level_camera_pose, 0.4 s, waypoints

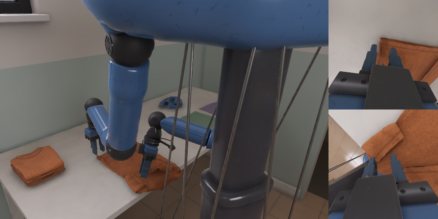R -73 636 803, -24 91 -33, -18 29 94, 33. L -298 634 962, 0 100 0, 68 0 73, 29. Base. Camera 1484, 1 40 92, 100 -2 0
R482659451476591467482529594033 L426658491500600500568500573029 B500500500

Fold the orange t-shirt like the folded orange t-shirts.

R481660446479595475442509581036 L426660491
